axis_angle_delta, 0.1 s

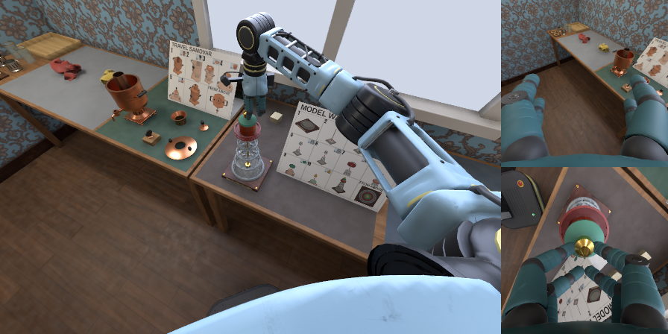R 604 -189 315, 2 1 -100, 98 -18 1, 18, tips 18 -17 130, 19 17 131, -19 8 129, -19 -8 128. L 470 501 509, 91 16 -38, 17 -98 0, 112, tips 19 66 131, 19 -66 131, -19 -66 131, -19 66 131. Base. Head -18 54. Camera 123 -21 723, 56 -18 -81, -31 -95 0

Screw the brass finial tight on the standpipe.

right position: 0.0 0.0 0.0; rotation: 0.07 -0.29 -0.95 0.1; gripper: 0.2; thumb: 0.0 1.3 -0.5; index: 0.0 -2.1 -0.9; middle: 0.0 -1.4 -0.7; ring: 0.0 1.4 -0.6
left position: 0.0 0.0 0.0; index: 0.0 0.0 0.0; middle: 0.0 0.0 0.0; ring: 0.0 0.0 0.0
head: 0.0 -0.1
